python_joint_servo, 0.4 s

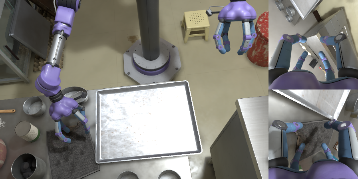R joints 42 26 36 62 -63 17, 798 -531 44, 57 15 -81, 73 -55 41, 105, tips 0 -62 178, 62 0 179, 0 63 179, -62 0 178. L joints 21 -2 109 42 -105 37, 713 202 285, 68 -18 -71, -73 -10 -68, 70, tips 0 44 179, 44 0 179, 0 -45 179, -45 0 179. Camera 1230 -235 1094, -48 1 -88, 20 97 -10
right.servo_j([0.730, 0.455, 0.630, 1.076, -1.100, 0.292])
right.gripper.move(0.105)
right.move_thumb(0.000, -0.062, 0.178)
right.move_index(0.062, 0.000, 0.179)
right.move_middle(0.000, 0.063, 0.179)
right.move_ring(-0.062, 0.000, 0.178)
left.servo_j([0.372, -0.030, 1.902, 0.729, -1.825, 0.650])
left.gripper.move(0.070)
left.move_thumb(0.000, 0.044, 0.179)
left.move_index(0.044, 0.000, 0.179)
left.move_middle(0.000, -0.045, 0.179)
left.move_ring(-0.045, 0.000, 0.179)

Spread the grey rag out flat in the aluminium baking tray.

right.servo_j([0.733, 0.453, 0.618, 1.075, -1.086, 0.277])
right.gripper.move(0.110)
right.move_thumb(0.000, -0.067, 0.179)
right.move_index(0.063, 0.000, 0.179)
right.move_ring(-0.067, 0.000, 0.178)
left.servo_j([0.372, -0.030, 1.901, 0.728, -1.825, 0.650])
left.move_thumb(0.000, 0.044, 0.178)
left.move_ring(-0.044, 0.000, 0.179)
